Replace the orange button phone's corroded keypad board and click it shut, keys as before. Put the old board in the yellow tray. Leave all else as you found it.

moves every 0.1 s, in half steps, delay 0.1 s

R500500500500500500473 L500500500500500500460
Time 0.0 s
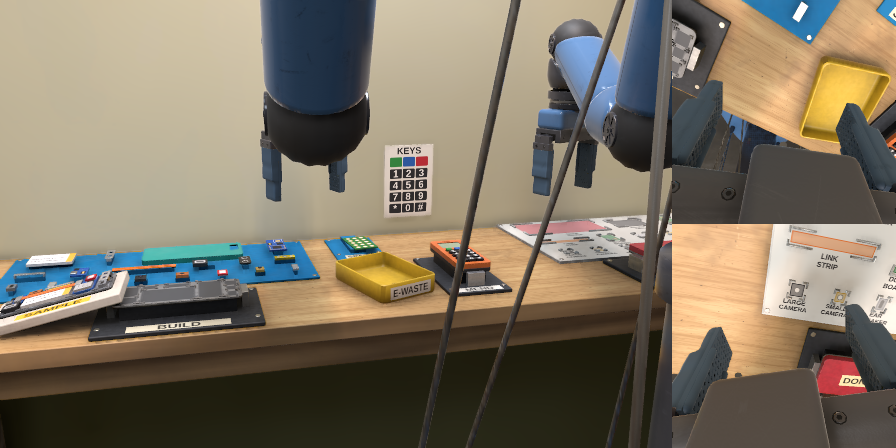C516 R594562512500600500584500554094e590527436 L489555476500600500584500554094e495519400

R493500494500502500500 L502504492500502500460
R481502486500504500500 L506508483500508500460
R459508473500506500500 L509514475500512500460
R439510460500510500500 L511516470500512500500
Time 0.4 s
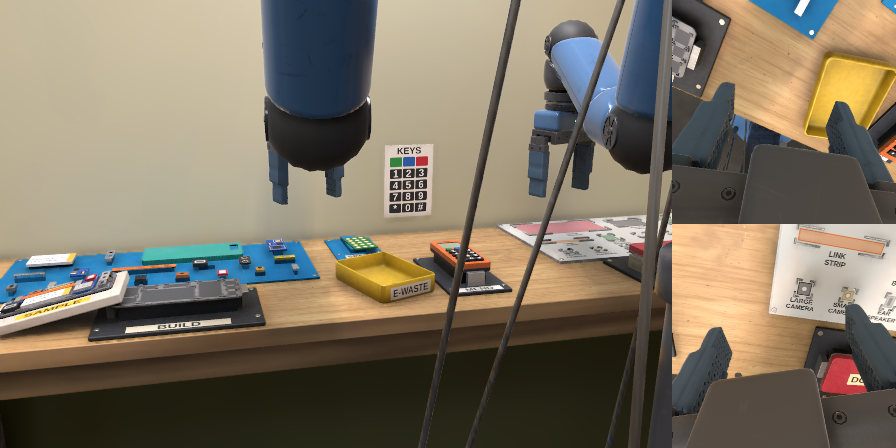C516 R591562510500600500585500552091e589528434 L490556474500600500586500550069e495520398

R426512452500512500500 L509520465500514500500
R423514449500512500500 L509520467500514500500
R423516449500512502500 L511520468500514500500
R423516451500514502500 L511518468500514500500
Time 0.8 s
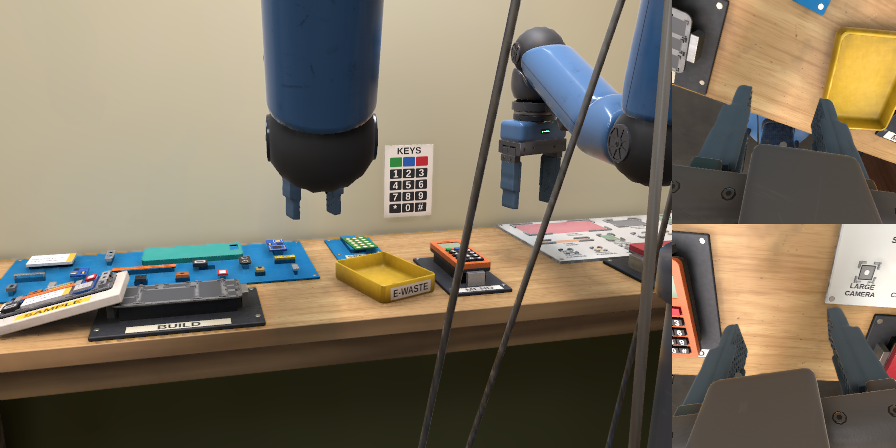C516 R574565499501600500590499544067e587529425 L492561467500600500591500541050e496523391

R423516451500514502500 L511518468500514500500
R423514451500512502500 L511520470500514500500
R421514448500512502500 L511520470500514500500
R421514448500514502500 L511520468500514500500
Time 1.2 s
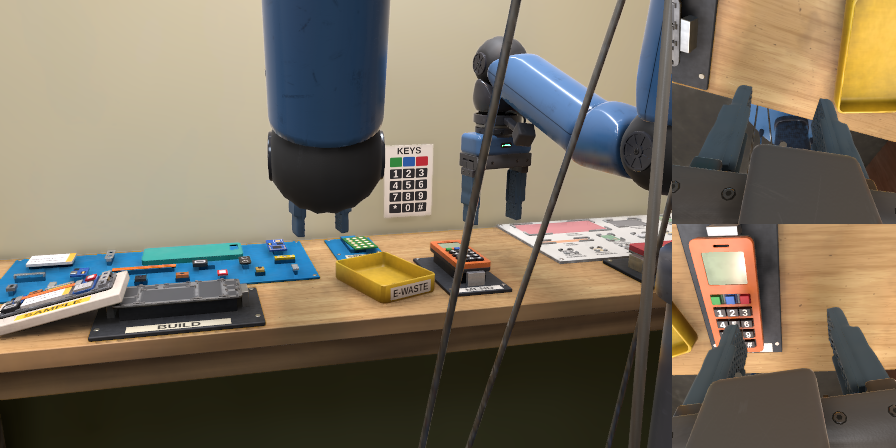C516 R557569488500600500594500535067e587530418 L494565460500600500595500531050e497526383

R421516450500514500500 L511518468500514500500
R423516451500512500500 L511518468500514500500
R430514454500512502500 L511520468500514500500
R439510460500510502500 L511520468498514500500
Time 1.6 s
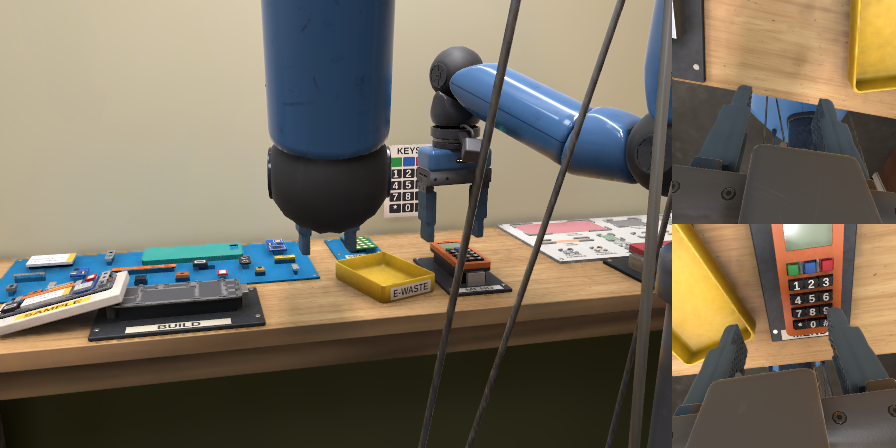C516 R540572477501600500597499525067e587530415 L497569453500600500598500520050e498528376

R453508472500508502500 L510516471500512500500
R467506481 L507514477500510500500
R482502490500502502500 L505510487500506500500
R495500497 L503502497
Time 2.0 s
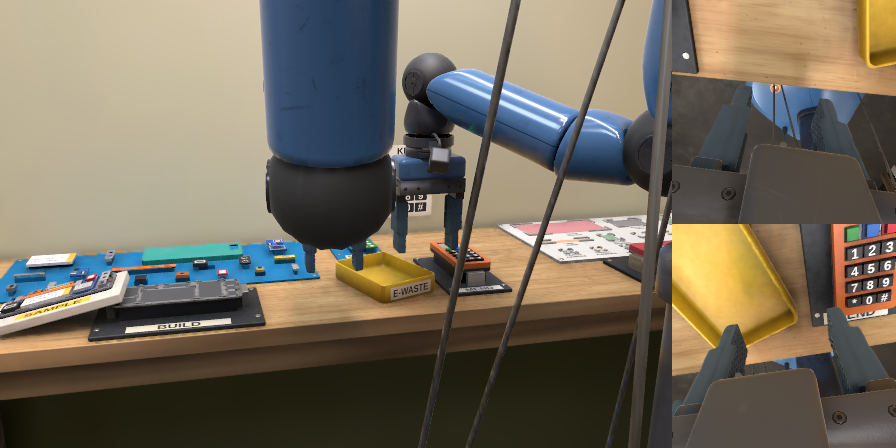C516 R531574471500600500598500520067e587530416 L499573447500600500599500512050e498529369

hold
hold
hold
B501495500
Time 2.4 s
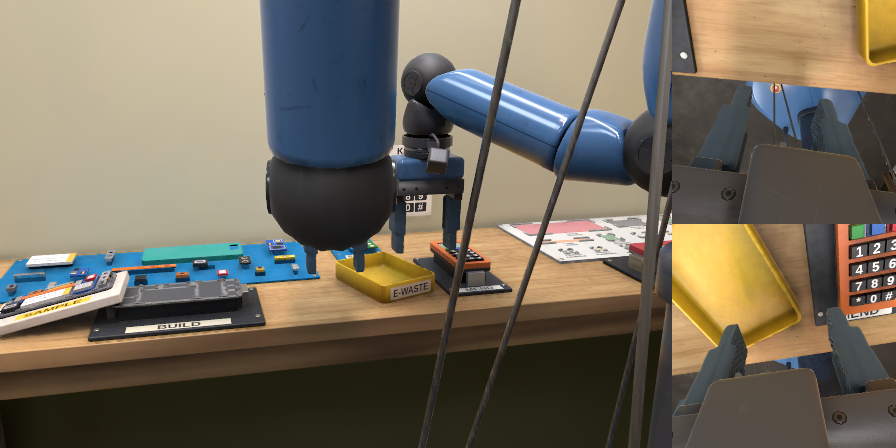C516 R531574471500600500598500520067e586530416 L499573447500600500599500511050e498529368

B502483500
B504470500
L507500506 B505461500
B505460500
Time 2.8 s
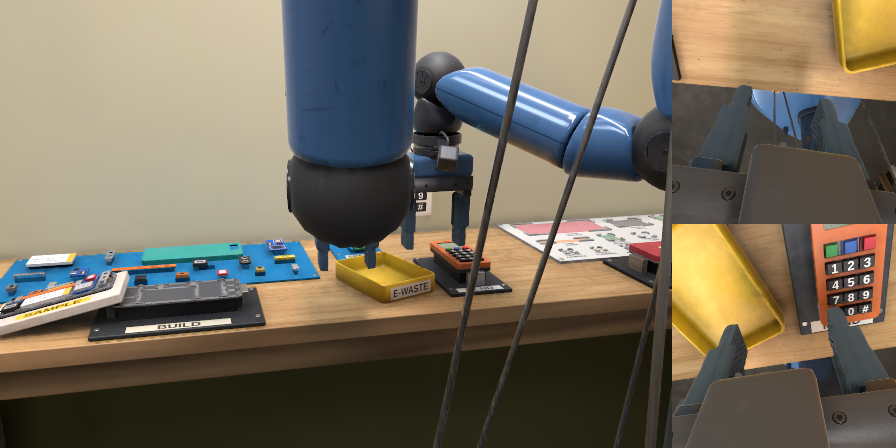C516 R536574476500600501598499520067e592530420 L504573452500600501599500511050e503529373

B504468500
B502483500
hold
hold
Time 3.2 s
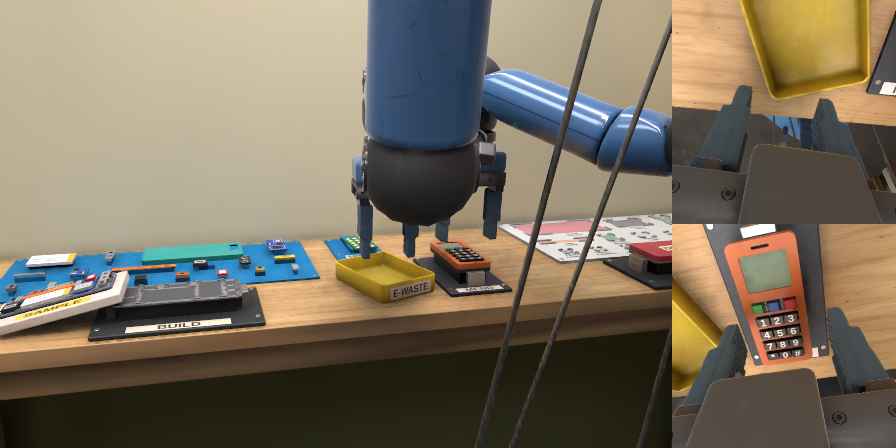C516 R549575486499600499598501520067e603530429 L517573462499600499599501511050e514529382

hold
hold
hold
hold
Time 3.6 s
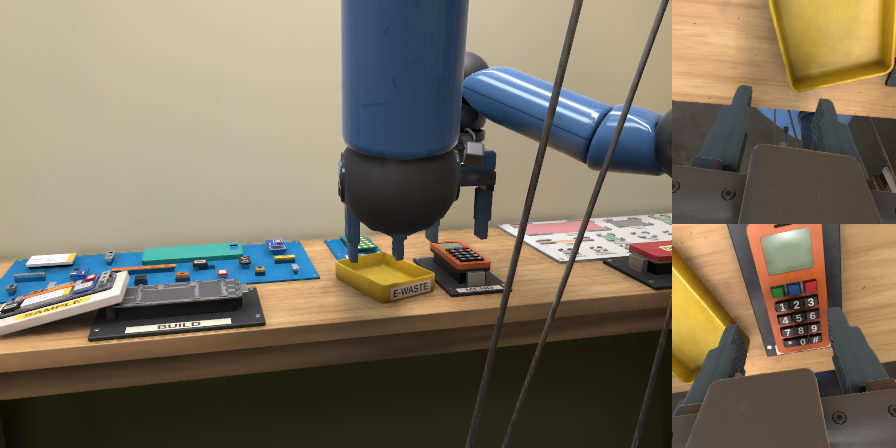C516 R545574483500600501598500520067e602530428 L513573459500600501599500512050e513529381

hold
hold
hold
R497500497 B500500500
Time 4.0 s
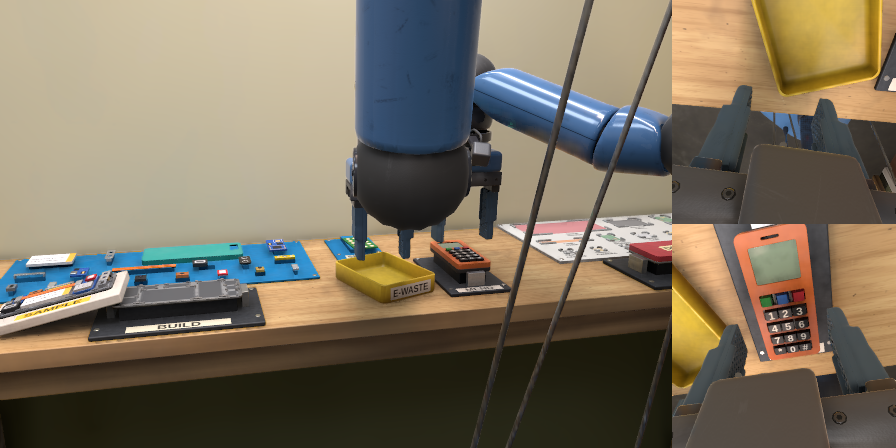C516 R547574484500600500598500520067e602530429 L515573460500600500599500511050e514529381

R501508506
R505518515
R504524517
R501526513
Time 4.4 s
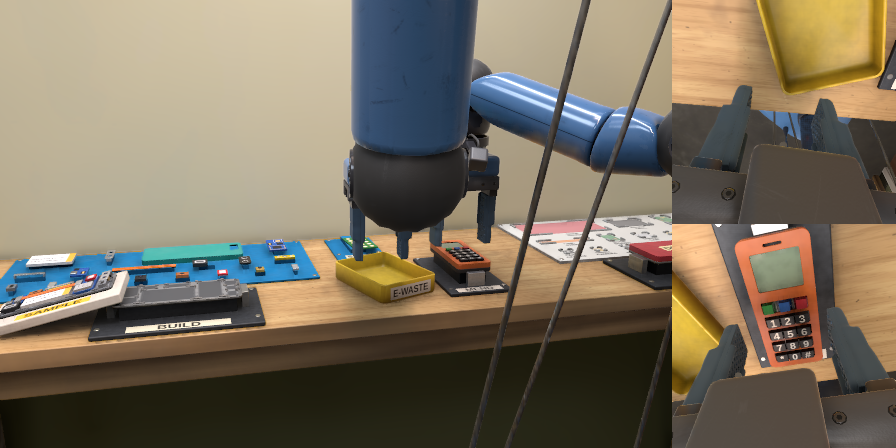C516 R547577486500600500598500520067e602530429 L514573460500600500599500511050e514529381

R499522506
R498518502
hold
R502502500
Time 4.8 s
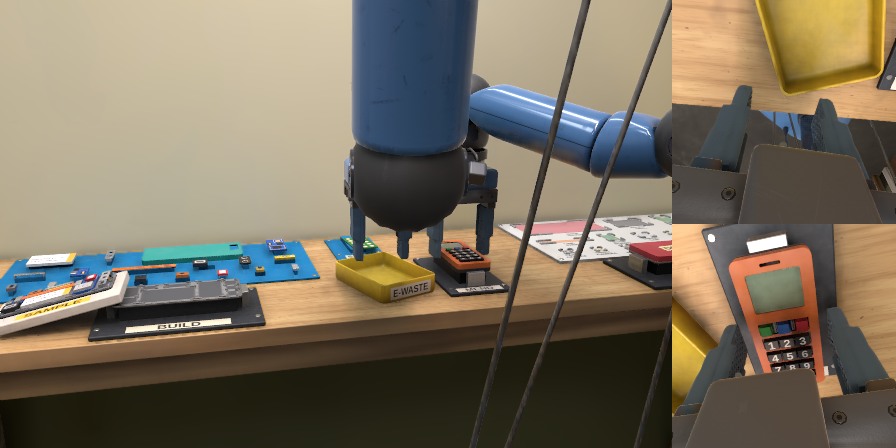C516 R547581487500600500598500520067e602530430 L514573460500600500599500511050e514529381

hold
hold
R500500500498498500460
R500502500498498500460
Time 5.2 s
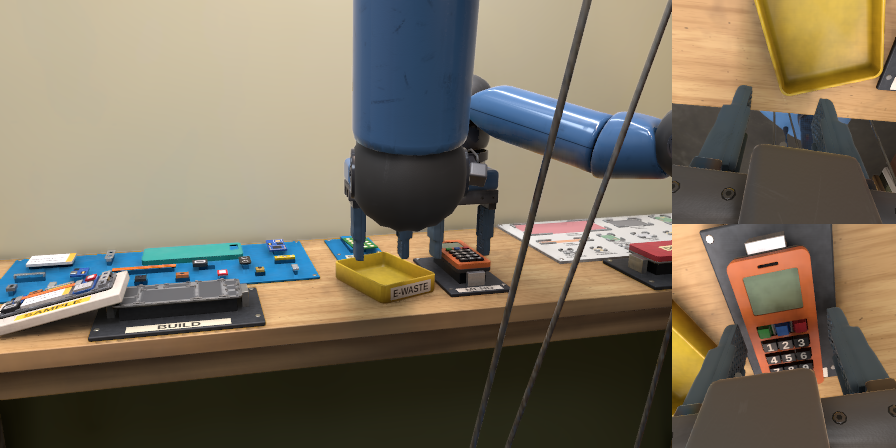C516 R547582488500600500598500520067e602530429 L515573460500600500599500511050e514529381

R500500500500500500460
R500500500500500500460
R500500500500500498460
R500500500500500500490
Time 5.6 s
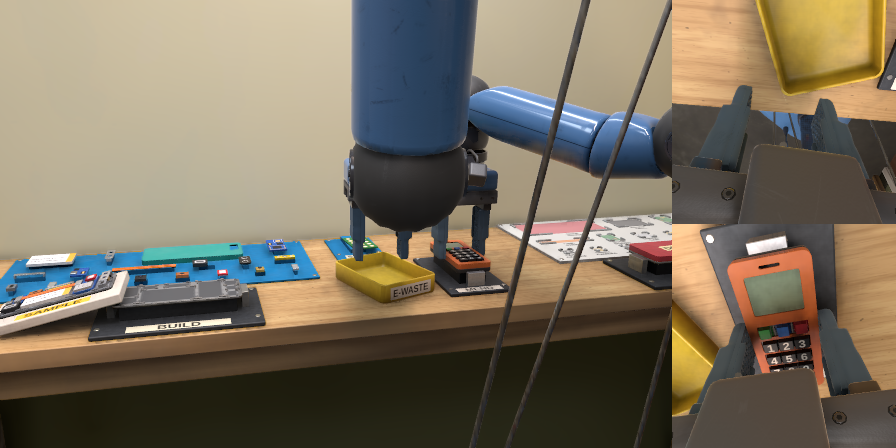C516 R547582488500600499598500521053e601530430 L514573460500600500599500511050e514529381

R500498500500500500490
R500498500500500498490
hold
hold
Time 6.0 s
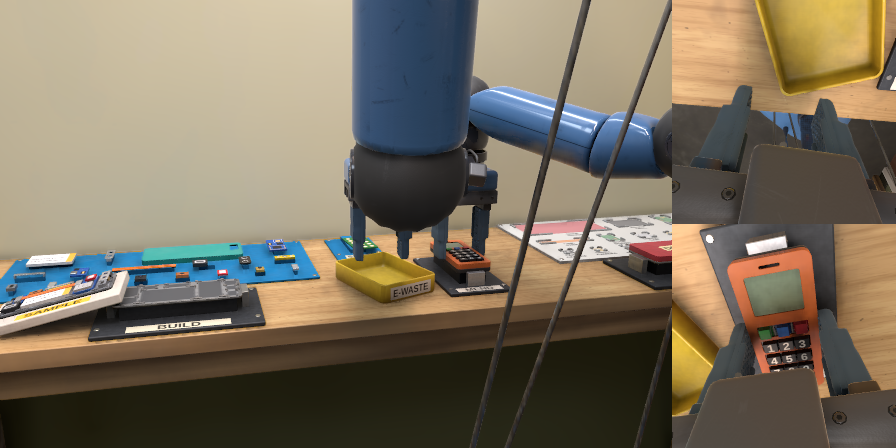C516 R547582488500600499598500521052e601530430 L514573460500600500599500511050e514529381

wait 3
R500494500
R500488500
R500482500
R500480498
R500486498
